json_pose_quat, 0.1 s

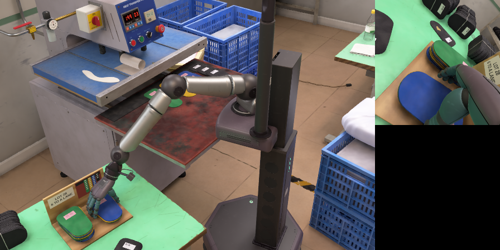R 438 603 38, 1 3 -100, 30 95 4, 96, tips 15 -14 122, 21 104 124, 4 106 125, -12 106 121, -28 103 103. Base. Camera -477 1481 1296, 41 -71 -58, -88 -47 -5
{"arm": {"position": [0.438, 0.603, 0.038], "rotation": [0.003, 0.151, 0.988, 0.018], "gripper": 0.096, "thumb": [0.015, -0.014, 0.122], "index": [0.021, 0.104, 0.124], "middle": [0.004, 0.106, 0.125], "ring": [-0.012, 0.106, 0.121], "little": [-0.028, 0.103, 0.103]}, "base": [0.000, 0.000, 0.000]}

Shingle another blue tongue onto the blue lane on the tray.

{"arm": {"gripper": 0.083, "thumb": [0.015, -0.002, 0.124], "index": [0.021, 0.095, 0.125], "middle": [0.004, 0.095, 0.125], "ring": [-0.012, 0.094, 0.121], "little": [-0.028, 0.097, 0.106]}}
